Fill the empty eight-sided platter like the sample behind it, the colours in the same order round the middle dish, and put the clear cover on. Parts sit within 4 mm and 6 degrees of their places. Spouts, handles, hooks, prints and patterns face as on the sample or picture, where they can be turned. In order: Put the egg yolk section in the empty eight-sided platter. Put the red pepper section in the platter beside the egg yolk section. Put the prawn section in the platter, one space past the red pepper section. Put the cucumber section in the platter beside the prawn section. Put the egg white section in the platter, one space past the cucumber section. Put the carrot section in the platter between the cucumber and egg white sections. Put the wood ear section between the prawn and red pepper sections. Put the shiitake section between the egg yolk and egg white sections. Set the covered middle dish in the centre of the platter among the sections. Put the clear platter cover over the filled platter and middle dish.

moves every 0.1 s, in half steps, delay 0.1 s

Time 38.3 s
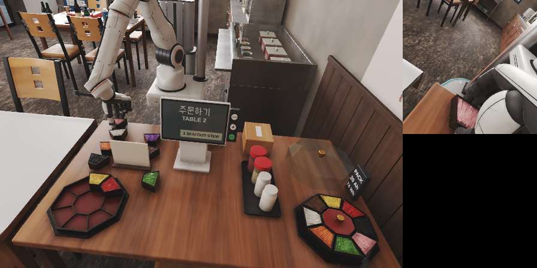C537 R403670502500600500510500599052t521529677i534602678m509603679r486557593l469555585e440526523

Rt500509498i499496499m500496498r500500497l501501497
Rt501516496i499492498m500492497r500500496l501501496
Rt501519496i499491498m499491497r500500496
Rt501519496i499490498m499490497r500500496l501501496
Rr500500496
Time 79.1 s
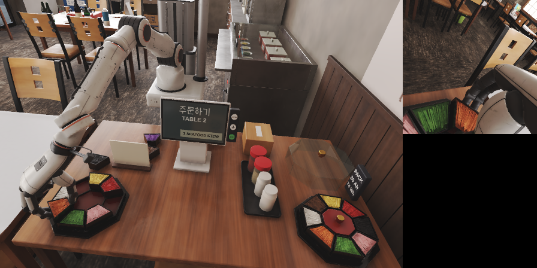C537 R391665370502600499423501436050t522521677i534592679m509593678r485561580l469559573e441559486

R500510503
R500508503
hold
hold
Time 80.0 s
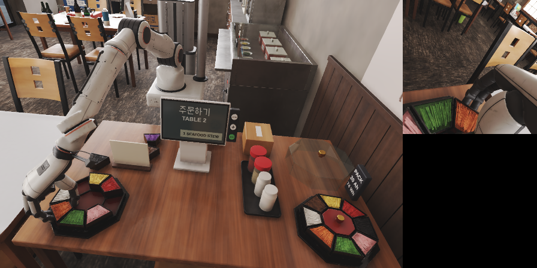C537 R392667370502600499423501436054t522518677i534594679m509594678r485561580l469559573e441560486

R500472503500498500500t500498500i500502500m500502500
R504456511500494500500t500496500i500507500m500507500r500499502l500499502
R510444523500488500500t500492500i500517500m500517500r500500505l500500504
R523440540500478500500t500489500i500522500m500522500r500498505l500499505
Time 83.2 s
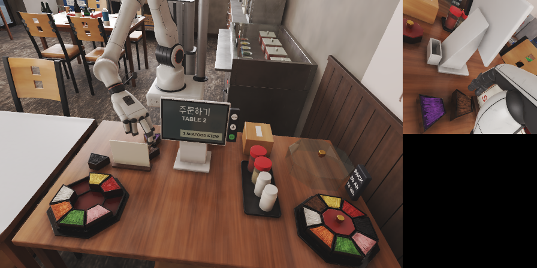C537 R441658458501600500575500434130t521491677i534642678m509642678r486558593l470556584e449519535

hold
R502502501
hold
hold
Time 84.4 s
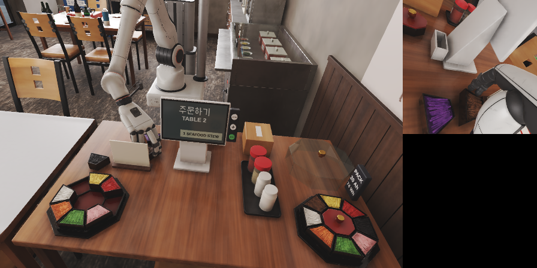C537 R446669457500600500575500434130t521491677i534642678m509642678r486558593l470556584e447522528

R476504509
R468500513
R465498514
R463500512
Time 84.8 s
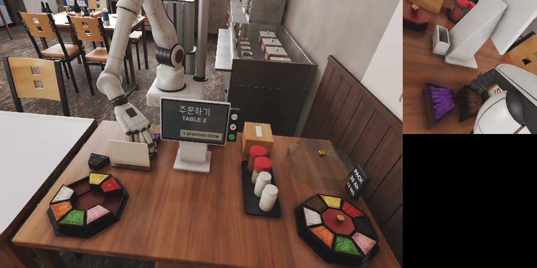C537 R439670459500600500575500434130t521491677i534643678m509643678r486558593l470556584e444523528

R462500514
R464498515
R465498514
R463500512
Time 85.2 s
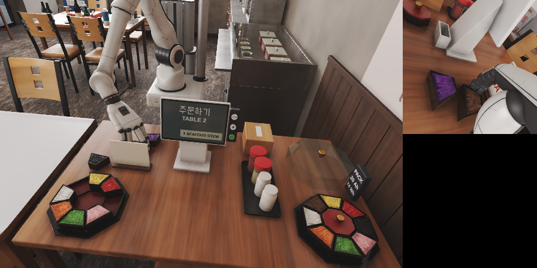C537 R432670462500600499575500434130t521491677i534643678m509643678r486558593l470556584e440524529

R463500512
R465500514
R465498514
R462498514
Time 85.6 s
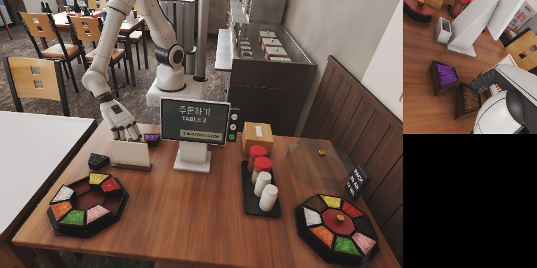C537 R425670464500600500575500434130t521491677i534643678m509643678r486558593l470556584e438524529

R463500512
R466500512
R473494510
R481488508
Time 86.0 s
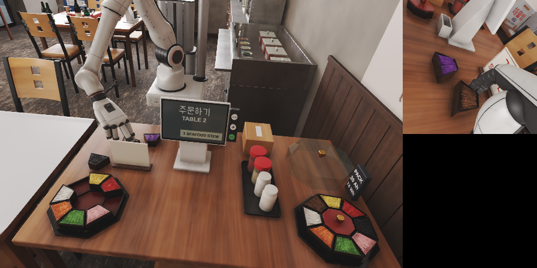C537 R416670467500600500575500434130t521491677i534643678m509643678r486558593l470556584e434525530

R489472504
R498458503
R500456500
R499466502
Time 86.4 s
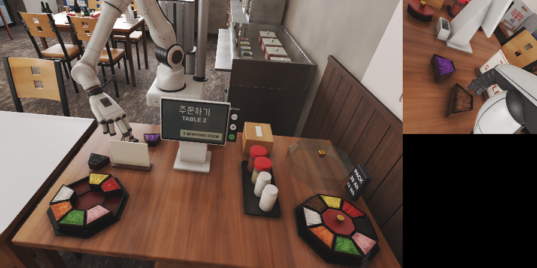C537 R415662468500600500575500434130t521491677i534643678m509643678r486558593l470556584e437523534

R497480500501500498500
hold
hold
hold
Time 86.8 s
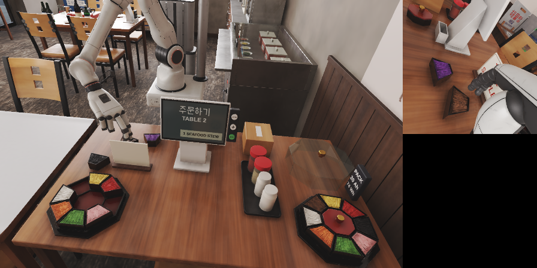C537 R414660468500600500575500434130t521491677i534643678m509643678r486558593l470556584e438522535

R501486496500504500500t500503500i500497500m500497500
R497468490500510500500t500509500i500492500m500492500
R493440480500520500500t500512500i500488500m500488500
R489420472500526500500t500511500i500489500m500488500
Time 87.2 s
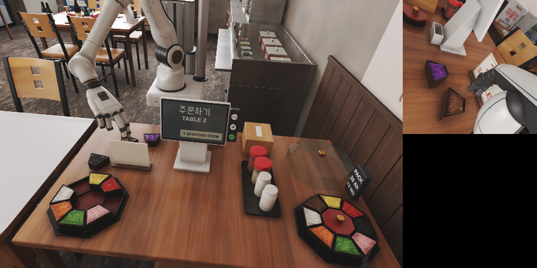C537 R414655466500600500572500430118t522497677i534636678m509637678r486558593l470556584e440521536

R485410466499530502500t500511500i500489500m500488500
R485420464500534500500t500511500i500488500m500488500
R483442462500536500500t500511500i500489500m500488500
R484466461500536500500t500510500i500489500m500489500
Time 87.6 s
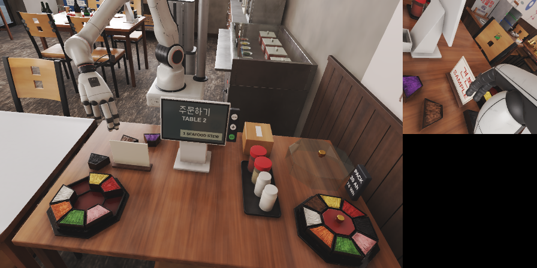C537 R411638458500600501553500415089t522511677i534621678m509621678r486558593l470556584e448517543

R484484461497536500500t500508500i500495500m500495500
R484496461497536500500t500503500i500496500m500496500
R484502461499536502500t500502500
R484508461498536503500t500502500i500497500m500497500l500500499
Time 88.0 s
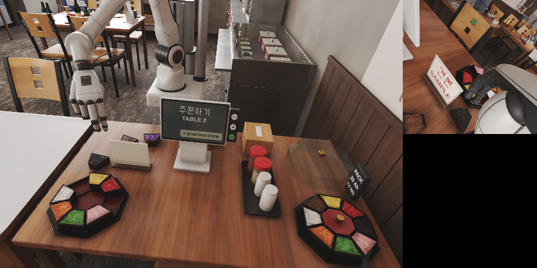C537 R407635449501600501524501403072t522520677i534613678m509613678r486558593l470556584e451517544

R483524462498536503500t500501500i500499500m500499500l501500500
R485542464499536502500
R484562461499536502500m500501500l500500501
R484574461498536503500
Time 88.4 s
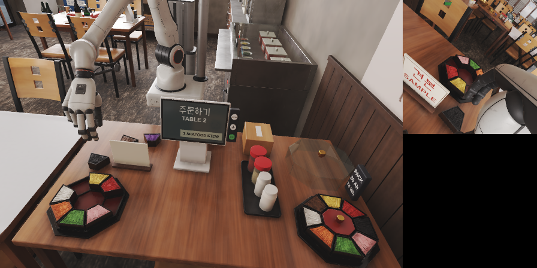C537 R403643440501600501497501400070t522521677i534612678m509612678r486558593l470556584e448518538

R486578465498534503500
R487570470498530503500
R492552481498520503500l501500500
R496532492498512503500
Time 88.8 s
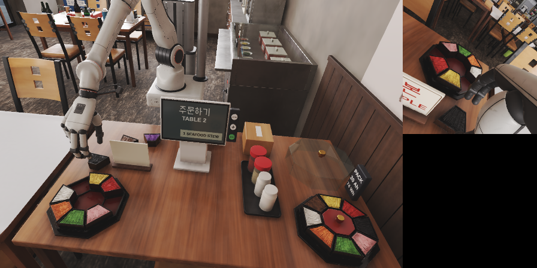C537 R400657433501600501476501403070t522521677i534612678m509612678r486558593l469556585e444522530

R498512499
hold
hold
hold
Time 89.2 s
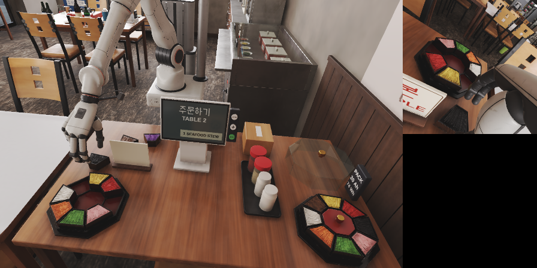C537 R400660432500600500473500404070t522521677i534612678m509612678r486558593l470556585e443523527

R502506501
R504514501
R504524501
R504530501503500500500
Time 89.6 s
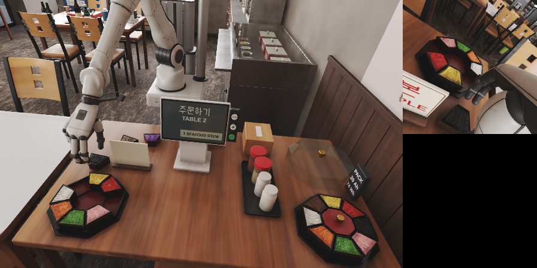C537 R400662432500600500473500404070t522521677i534612678m509612678r486558593l470556585e443524526

R503532502
R502528501
R500520503
R500512500
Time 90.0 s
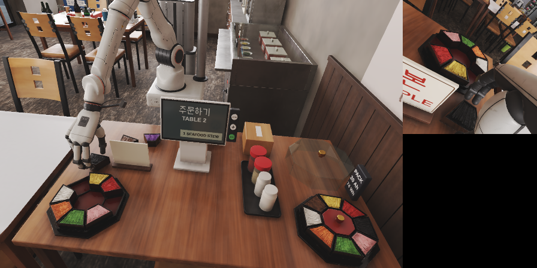C537 R401669432500600501473501404070t522521677i534612678m509612678r486558593l470556585e440527521

hold
hold
hold
R500498503
Rt500503500i500497500m500497500
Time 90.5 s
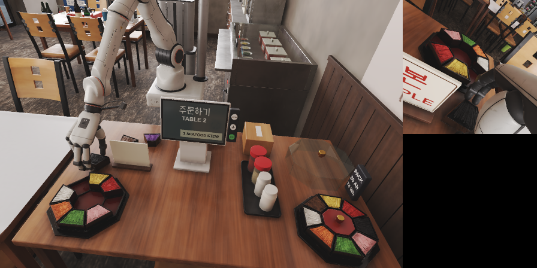C537 R400670432500600501473501404070t522521677i534612678m509612678r486558593l470556585e440527521

Rt500508500i500491500m500491500
Rt500512500i500488500m500488500
Rt500511500i500487500m500488500
Rt500509500i500494500m500495500
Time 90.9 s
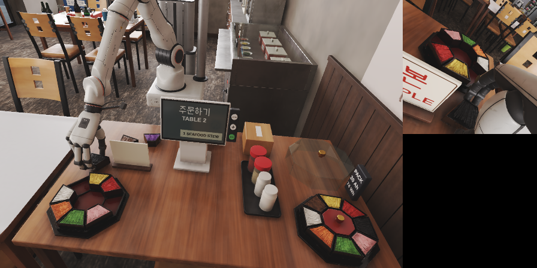C537 R400670432500600501473501404053t522528677i534603678m509603678r486558593l470556585e440527521

Rt500505499i499498499m500498499r500500499l500500499
Rt501513497i499496498m499496498r500500496l500500496
Rt501519496i499492498m499492497l501500496
Rt501518496i499491498r500500496l501501496
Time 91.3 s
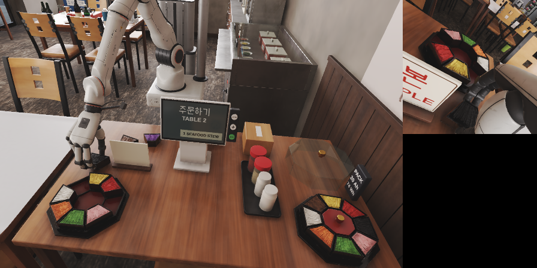C537 R400670432500600501473501404051t522530677i534602678m509602678r486557590l470556582e440527521

Rt501519496i499489498m500490497r500500496l501501496
Rr500501496
Rr500501496l501501497
Rr500501496l500501497
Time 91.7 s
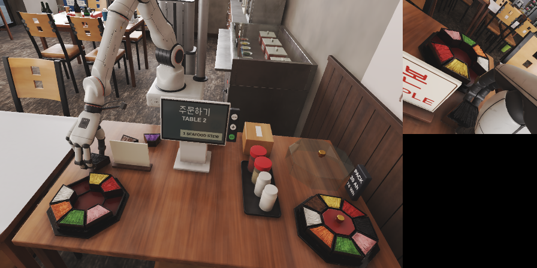C537 R400670432500600501473501404050t522530677i534602678m509602678r486558586l470557578e440527521

R502496501
R500486500r500501496l500501497
R499474502
R499458502497500500500
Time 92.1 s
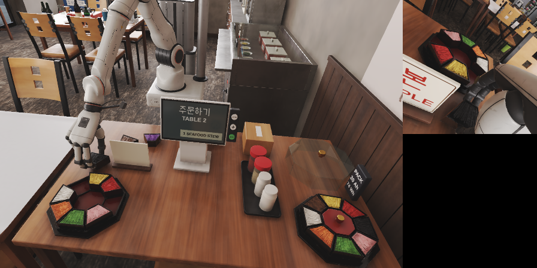C537 R400668432500600501473501404050t522530677i534602678m509602678r486559582l469558574e440527521

R502446501r499502498l500501498
R501434498
R501428498
R502424501
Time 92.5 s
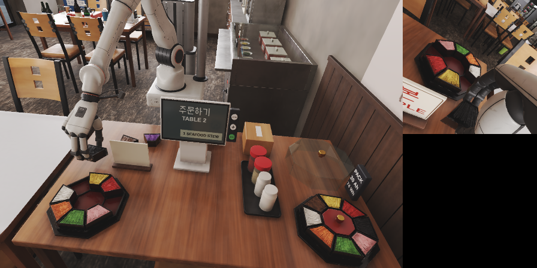C537 R400656432500600500473500404050t522530677i534601678m509602678r486560580l469560572e444523528

R500422503
R499422502
R498424499
R496434489500506500500
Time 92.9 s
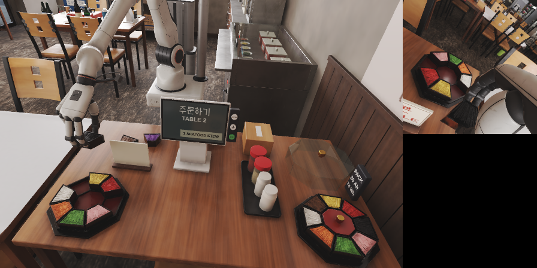C537 R400640432500600500473500404050t522530677i534601678m509602678r486561579l469560572e450519536

R489450472500514500500
R485474456501520498500
R484498448501524498500
R484510445500528500500
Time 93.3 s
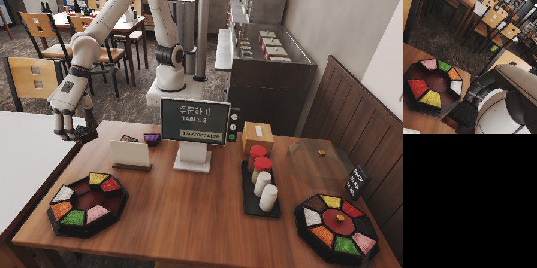C537 R398631425501600501462501408050t522530677i534601678m509602678r486561579l469560572e451518537

R486514445499530502500
R491516446499528502500
R495518446499530502500
R501520446499534502500
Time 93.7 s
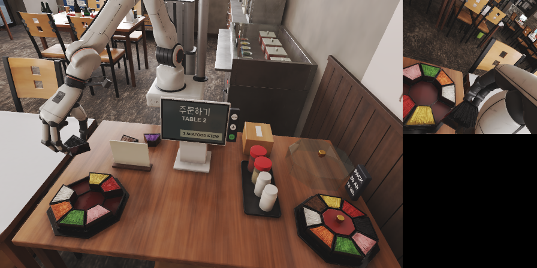C537 R394635412501600501440502420050t522530677i534601678m509602678r486561579l469560572e448524524

R505520444499536502500
R511522446499536502500
R518524449499538502500
R528524453499538502500
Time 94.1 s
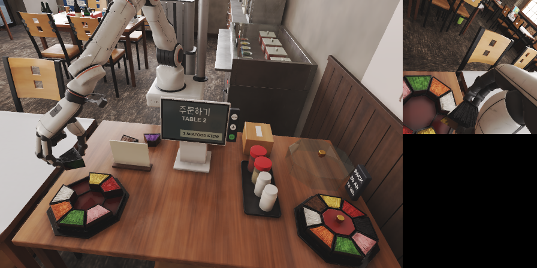C537 R396640401501600501423501437050t522530677i534601678m509602678r486561579l469560572e448529514

R534524455499538502500
R540524460500538500500
R546524465500538500500
R554524471500538500500
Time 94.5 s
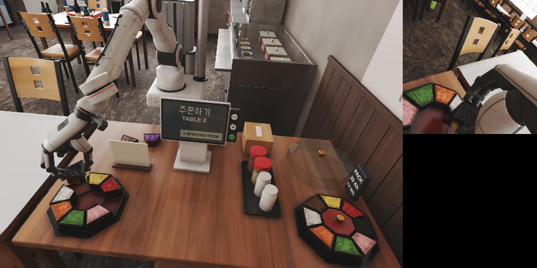C537 R404645390501600500406501466050t522530677i534601678m509602678r486561579l469560572e452540499

R560524473500538500500
R567522478502538501500
R572524481502536501500
R572526487500534500500
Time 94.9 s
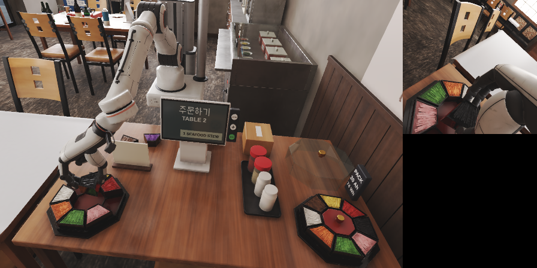C537 R416650385500600500400500491050t522530677i534601678m509602678r486561579l469560572e457548491

R563524490501528498500
R542518494501518498500
R521512498501508498500
R506506502
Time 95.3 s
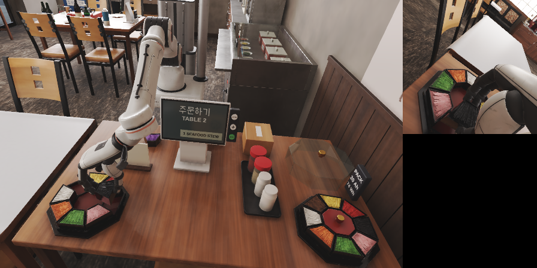C537 R428655383500600500400500510050t522530677i534601678m509602678r486561579l469560572e463558483

R500500503500500497500
hold
hold
hold
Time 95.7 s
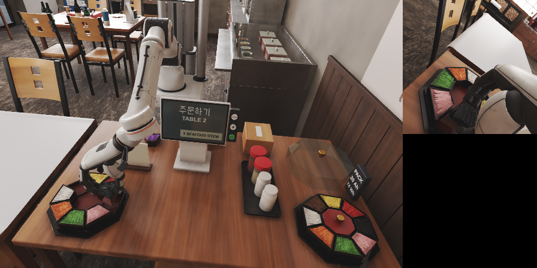C537 R428655383501600500401501510050t522530677i534601678m509602678r486561579l469560572e463559483

R500502500
R500510500
R502524501500502500500
R502534501
R502538501
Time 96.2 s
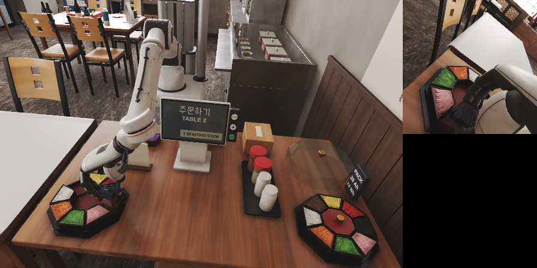C537 R429659383501600500401501511050t522530677i534601678m509602678r486561579l469560572e463561481

R499536502
R499528502
R500522503
R500512503
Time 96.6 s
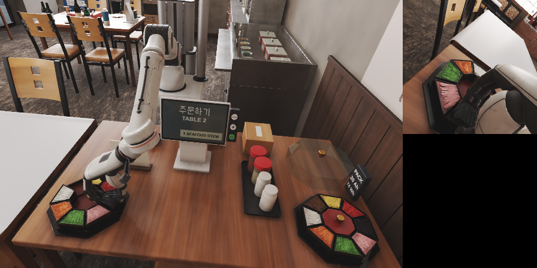C537 R429667383501600500401501511050t521530677i534601678m509602678r486561579l469560572e463564480

R499506502
R499502502
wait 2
R499500502t501510499i499495500m500495499
R499498502t500499500i500499500m500499500
R499496502i500501500m500501500
R500492503t500499500i500502500m500502500
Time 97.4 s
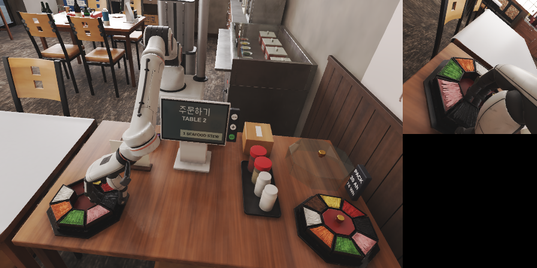C537 R429668383501600500401501511052t521528677i534602678m509602678r486561579l469560572e463565480

R500484503t500499500i500503500m500503500
R500472503500502500500t500498500i500503500m500503500
R498458506500504500500t500493500i500508500m500508500r500500504l501498504
R498446513500508500500t500494500r500498505l500498504
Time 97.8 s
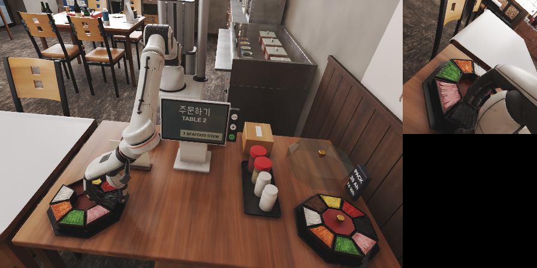C537 R429665383501600500401501511057t521526677i534605678m509605678r486561579l469560572e463563480

R497444530500518500500r500497510l501497508
R498450543500528500500l500499505
R496456552500534500500r500500505l501500505
R495458556502536501500i500501500r500500503l501500502
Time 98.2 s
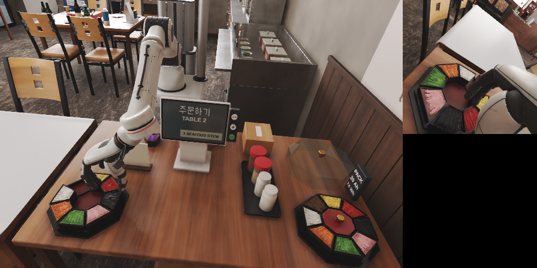C537 R429653390501600499404501527069t521521677i534611678m509612678r486557589l469556580e463555485

R495460556503536500500r500500503l501500502
R497460558503538500500l500500502
R496460559503538500500r500500502l500500502
R497460558503536500500
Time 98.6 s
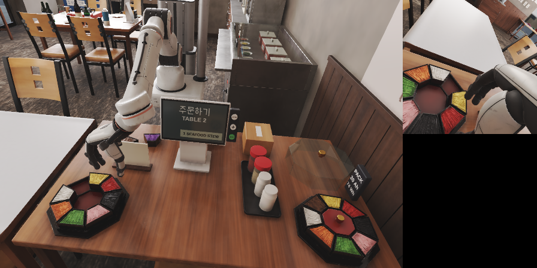C537 R428644402500600498415501553070t521520677i534612678m509612678r486558593l469557583e462550489

R496462559503536500500l501499501
R496464559503538500500l501499501
R494472558503538500500
R496482559503538500500
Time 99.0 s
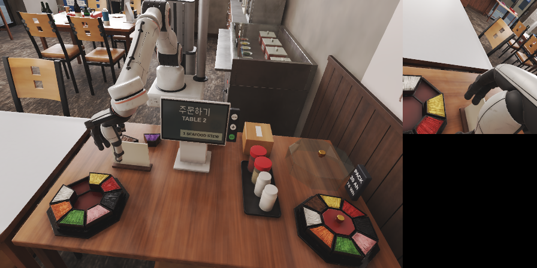C537 R427637412500600498430501571070t521520677i534612678m509612678r486558594l470556584e461545492

R497492558503538500500
R496496559501538498500
R496500559501538498500
R496500559503536500500
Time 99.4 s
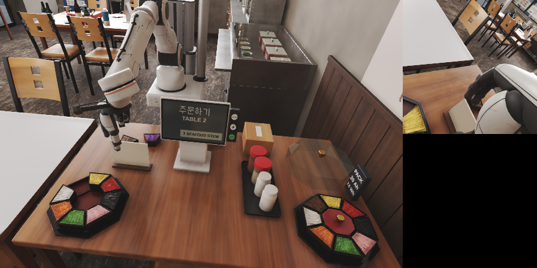C537 R427635424500600498453501588070t521520677i534612678m509612678r486558594l470555584e458541497

R496500559503538500500
R497498558501538498500
R496500559501538498500
R497500558503536500500
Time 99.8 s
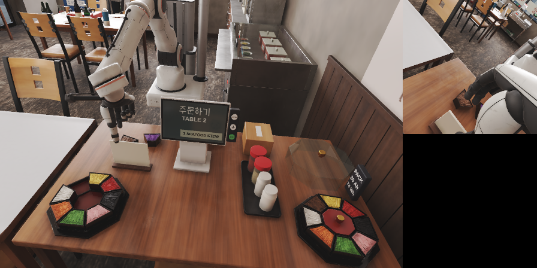C537 R426635438500600498483502598070t521520677i534612678m509612678r486558594l470555584e454535503

R497500558503536500500
R497502558501538498500
R495508556501536498500
R495518556501534498500
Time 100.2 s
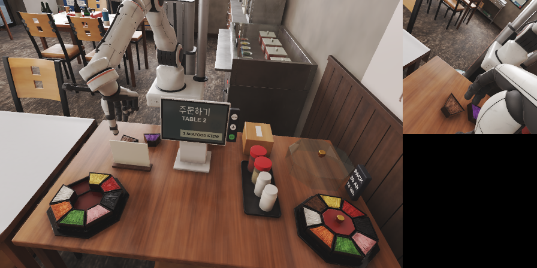C537 R425635449499600499507501600070t521520677i534612678m509612678r486558594l470555584e452532508

R497544550501532498500
R496568545501528498500
R497582538501524498500
R499582532501520498500
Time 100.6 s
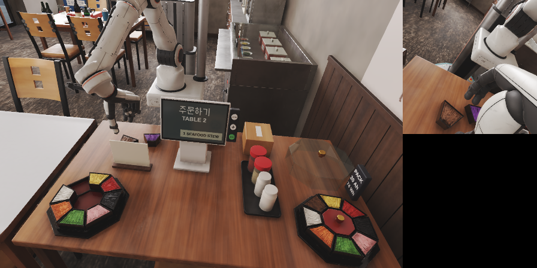C537 R425645459499600500531500595070t521520677i534612678m509612678r486558594l470555584e448531511

R499564524500514500500
R501540516498508499500
R500516510
hold
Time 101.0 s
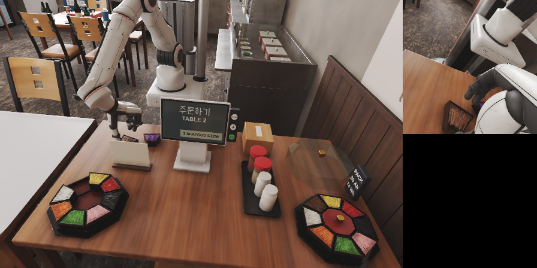C537 R425660465500600500542500591070t521520677i534612678m509612678r486558594l470555584e445534508

hold
R500498500
hold
R500504500
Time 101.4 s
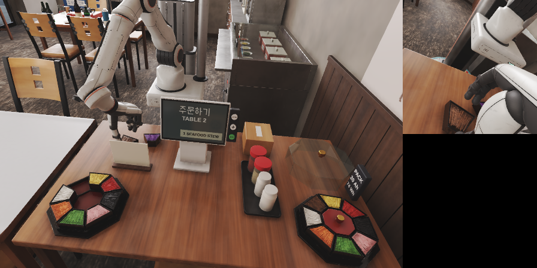C537 R424660465500600500542500591070t521520677i534612678m509612678r486558594l470555584e445534508

R502512501
R500522503
R500530503
R499532502
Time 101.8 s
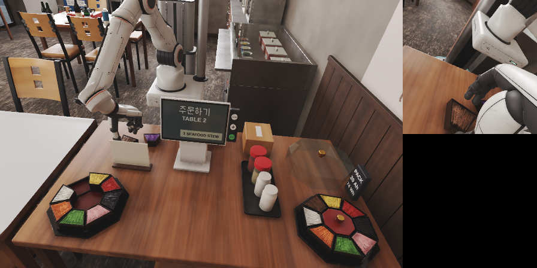C537 R424665465500600500541500591070t521520677i534612678m509612678r486558594l470555584e444536506

R500528500
R499520502
R500510503
R500502503
